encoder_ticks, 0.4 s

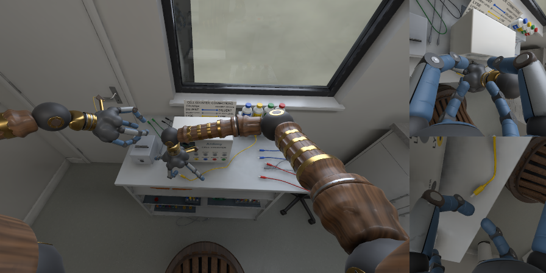R joints 7 72 -106 91 71 -75 -66, 553 147 925, 0 0 -100, -91 42 0, 24, tips 0 -21 163, 146 0 158, 0 22 163, -146 0 158. L joints 87 100 -104 133 92 -27 -171, 586 282 1223, 47 -54 -70, 65 -33 69, 56, tips 0 38 179, 37 0 178, 0 -38 179, -38 0 179. Torso joints 502. Base. Head 0 50. Camera 113 4 1742, 64 0 -77, 0 -100 0
2125,2864,844,3080,2854,1193,1298,24,0,-21,163,146,0,158,0,22,163,-146,0,158,3042,3187,859,3567,3100,1743,98,56,0,38,179,37,0,178,0,-38,179,-38,0,179,502,0,0,2048,2049,2618

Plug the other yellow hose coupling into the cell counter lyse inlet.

2110,2830,840,3026,2834,1212,1310,25,0,-21,163,146,-1,158,0,22,163,-146,0,158,3042,3187,859,3567,3099,1743,99,56,0,38,179,37,0,178,0,-38,179,-37,0,178,502,0,0,2048,2049,2618
